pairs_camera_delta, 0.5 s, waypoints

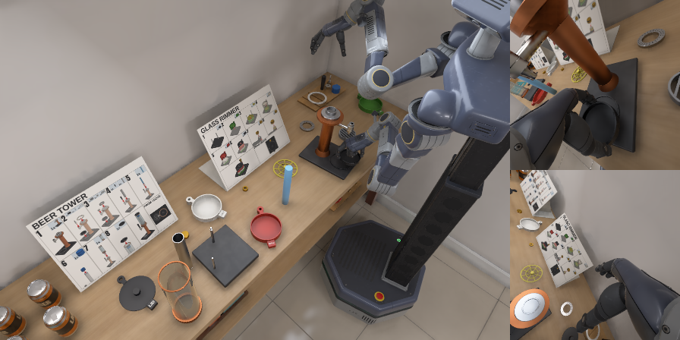R 284 -455 1343, 0 66 75, -99 -13 11, 96, tips 15 -12 123, 21 106 124, 4 106 125, -13 107 122, -28 104 102. L 427 -67 1558, 0 65 76, 100 0 0, 85, tips 15 4 124, 24 -96 125, 6 -97 125, -10 -43 56, -22 -42 51. Base. Camera 1196, 0 -65 -76

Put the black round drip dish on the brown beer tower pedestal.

R: rotation rx=+0.1 ry=+0.1 rz=+0.0 | L: position x=-30 y=+5 z=+9 rotation rx=-0.1 ry=-3.7 rz=+3.2 grip=-15 thumb thumb_x=+1 thumb_y=-24 thumb_z=+1 index index_x=-1 index_y=+13 index_z=+1 middle middle_x=+0 middle_y=+11 middle_z=+0 ring ring_x=+0 ring_y=+0 ring_z=+0 little little_x=+0 little_y=+0 little_z=+0 | base forward=+0 left=+0 turn_left=+0.0
